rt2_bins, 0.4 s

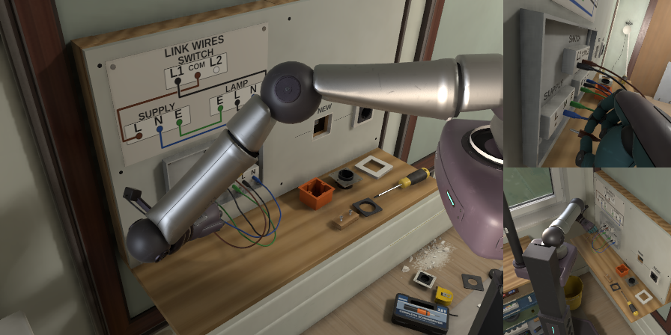R 599 -86 116, 13 -57 -81, -67 -65 34, 0, tips 18 36 106, 19 55 108, 7 45 63, -10 43 56, -22 42 50. Base. Camera 381 665 802, 11 -81 -57, -99 -14 0

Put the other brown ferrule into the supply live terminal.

0 135 120 127 129 128 126 255 128 128 128 128 128 128 128 128 128 128 128 128 128 128 128 128 128 128
